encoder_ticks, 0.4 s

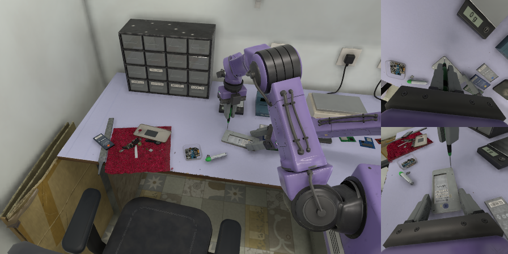R joints 101 -24 50 60 6 -8 119, 487 331 20, 18 81 -56, 98 -22 0, 68. L joints 143 20 -10 83 7 -67 -151, 540 429 96, 0 0 -100, 42 -91 0, 13. Torso joints 597. Camera -282 448 756, 73 12 -67, 16 -99 0
3192,1779,2621,2726,2113,1953,3402,68,3679,2273,1929,2995,2130,1285,325,13,597

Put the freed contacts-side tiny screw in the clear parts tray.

3192,1777,2619,2723,2113,1953,3403,59,3641,2151,1810,2994,2345,1290,902,0,597
